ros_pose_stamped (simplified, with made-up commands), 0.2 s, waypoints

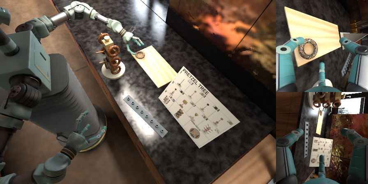R 297 -395 1166, 63 71 -30, 57 -16 81, 112, tips 0 -64 147, 56 32 147, -56 31 147. L 722 188 1001, 60 -57 -56, 39 -40 83, 105, tips 0 60 146, 53 -30 147, -52 -30 146. Base. Camera 434 -685 1888, 16 47 -87, 95 -30 1
right_pose: {position: {x: 0.2975, y: -0.3947, z: 1.1658}, orientation: {x: 0.483, y: 0.648, z: 0.587, w: 0.051}}
right_gripper: {position: 0.1120}
right_thumb: {thumb_x: 0.0000, thumb_y: -0.0641, thumb_z: 0.1472}
right_index: {index_x: 0.0556, index_y: 0.0317, index_z: 0.1468}
right_middle: {middle_x: -0.0557, middle_y: 0.0314, middle_z: 0.1472}
left_pose: {position: {x: 0.7221, y: 0.1883, z: 1.0011}, orientation: {x: 0.814, y: 0.340, z: 0.189, w: 0.432}}
left_gripper: {position: 0.1048}
left_thumb: {thumb_x: 0.0000, thumb_y: 0.0603, thumb_z: 0.1463}
left_index: {index_x: 0.0527, index_y: -0.0301, index_z: 0.1467}
left_middle: {middle_x: -0.0522, middle_y: -0.0300, middle_z: 0.1463}
base: {forward: 0.0000, left: 0.0000, turn_left: 0.000}

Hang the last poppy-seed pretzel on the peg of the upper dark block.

right_pose: {position: {x: 0.2973, y: -0.3945, z: 1.1660}, orientation: {x: 0.482, y: 0.648, z: 0.588, w: 0.051}}
right_gripper: {position: 0.1119}
right_thumb: {thumb_x: 0.0000, thumb_y: -0.0638, thumb_z: 0.1472}
right_index: {index_x: 0.0565, index_y: 0.0313, index_z: 0.1467}
right_middle: {middle_x: -0.0563, middle_y: 0.0315, middle_z: 0.1471}
left_pose: {position: {x: 0.7308, y: 0.1830, z: 0.9961}, orientation: {x: 0.816, y: 0.348, z: 0.184, w: 0.424}}
left_gripper: {position: 0.1051}
left_thumb: {thumb_x: 0.0000, thumb_y: 0.0604, thumb_z: 0.1463}
left_index: {index_x: 0.0526, index_y: -0.0306, index_z: 0.1463}
left_middle: {middle_x: -0.0525, middle_y: -0.0301, middle_z: 0.1462}
base: {forward: 0.0001, left: 0.0000, turn_left: 0.000}
